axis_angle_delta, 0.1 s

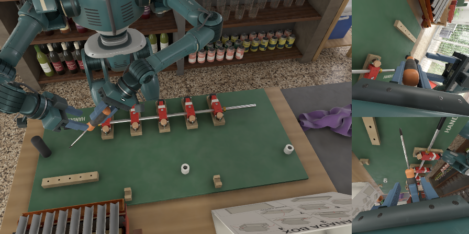R 524 -168 1028, -12 59 -79, -98 -21 0, 53. L 511 -117 1006, 16 -78 -60, 12 -59 80, 29. Base. Camera 1068 -27 1655, -59 18 -79, 29 96 0

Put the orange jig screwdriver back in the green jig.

right position: 0.0 -0.1 0.0; rotation: 0.69 -0.57 -0.45 0.1
left position: 0.0 0.0 0.0; rotation: 0.37 -0.37 -0.85 0.1; gripper: 0.0
